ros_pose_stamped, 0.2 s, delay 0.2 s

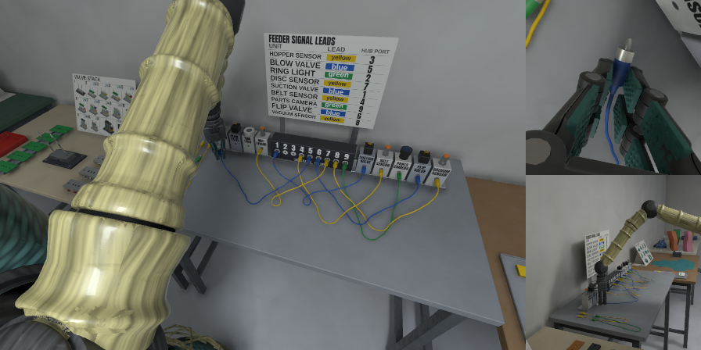R 791 100 56, 0 0 -100, 55 -84 0, 13. Base. Camera 114 -407 722, 64 30 -70, 37 -93 -7
pose: {position: {x: 0.7914, y: 0.1000, z: 0.0557}, orientation: {x: -0.958, y: -0.287, z: 0.000, w: 0.002}}
gripper: {position: 0.0133}
base: {forward: 0.0000, left: 0.0000, turn_left: 0.000}

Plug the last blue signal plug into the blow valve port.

pose: {position: {x: 0.8005, y: 0.0821, z: 0.0633}, orientation: {x: -0.990, y: -0.143, z: 0.000, w: 0.002}}
gripper: {position: 0.0000}
